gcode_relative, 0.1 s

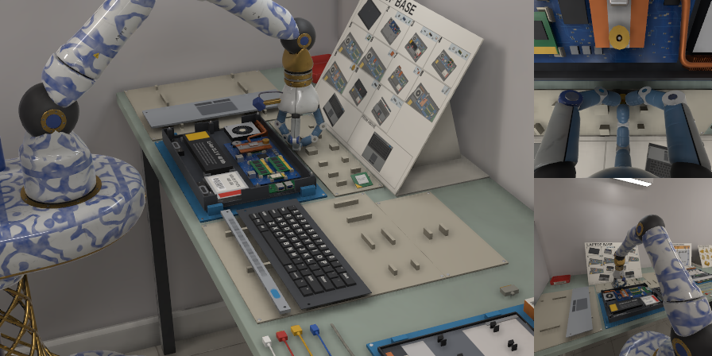R 576 11 -6, 0 0 -100, 51 86 0, 9, tips 0 -12 132, 11 7 133, -11 6 133. Base. Camera -65 -1623 832, 29 84 -46, 94 -34 -3

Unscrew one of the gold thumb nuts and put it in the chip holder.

G91 G1 X0.0 Y0.0 Z0.0 A0.0 B0.0 C0.0 S0.0
M100 (thumb) 0.0 -4.0 2.0
M100 (index) 5.0 3.5 3.5
M100 (middle) -4.5 2.0 2.5
